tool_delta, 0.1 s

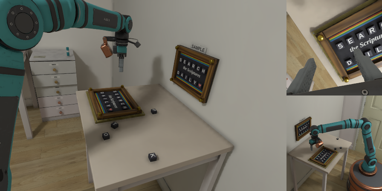R -96 303 925, 0 100 0, 15 0 -99, 70. Camera 1246, 4 45 89, 100 -9 0

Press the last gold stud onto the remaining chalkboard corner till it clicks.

done
